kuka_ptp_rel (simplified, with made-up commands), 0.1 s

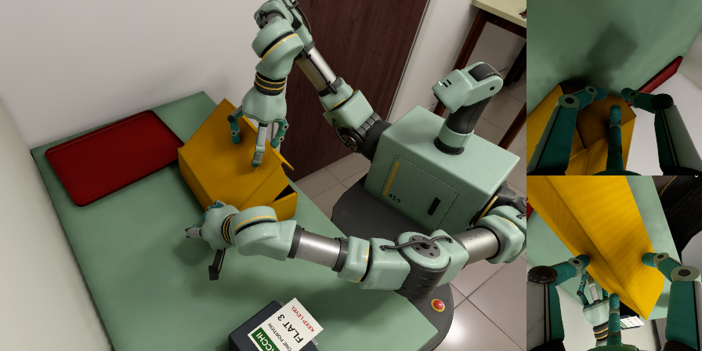R joints -16 134 51 105 -89 117 79, 377 -294 183, 17 -4 -98, -28 95 -9, 83, tips 0 -48 146, 46 26 146, -41 24 146. L joints 105 -12 -93 45 -66 70 11, 541 -280 55, -5 -72 -70, 94 -27 22, 23, tips 0 20 147, 18 -11 147, -17 -8 146. Torso joints 48. Base. Camera 832 153 768, -51 -46 -73, -71 70 4

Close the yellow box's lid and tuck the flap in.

R: PTP_REL {A1 -0.15, A2 -1.08, A3 0.73, A4 2.76, A5 -0.97, A6 -1.47, A7 2.83}
R: GRIP(68.2)
L: PTP_REL {A1 -0.04, A2 0.04, A3 -0.01, A4 0.08, A5 -0.01, A6 -0.06, A7 0.03}
L: GRIP(24.9)
L: SET_middle({middle_x -0.6, middle_y -1.2, middle_z 0.6})
